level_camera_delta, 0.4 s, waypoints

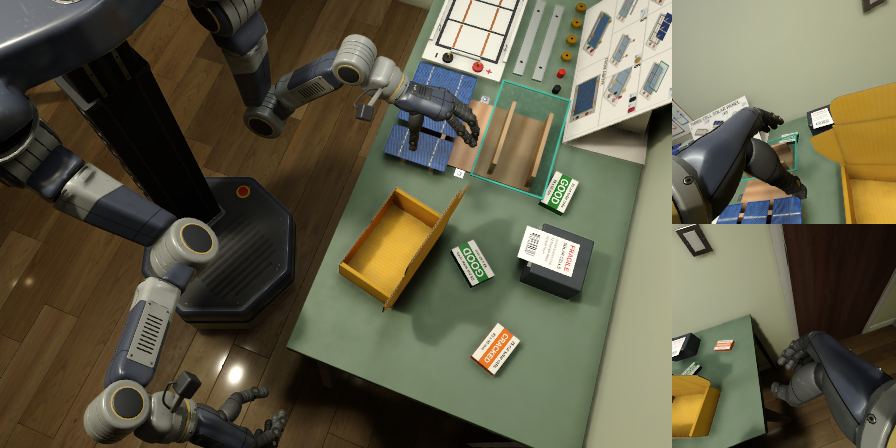R -109 910 59, 51 70 50, 58 14 -80, 28, tips 15 25 124, 21 68 126, 4 68 125, -12 69 122, -28 71 109. L 201 931 547, 35 89 -30, -91 40 12, 96, tips 15 12 123, 21 -106 124, 4 -106 125, -13 -107 122, -28 -104 102. Base. Camera 1967, 0 93 38, 100 1 0

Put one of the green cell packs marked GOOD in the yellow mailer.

R501500501500500500499t500500500i500499500m500500501r500500500l500500500 L501501501500499501500i500500500m500500500 B513619459
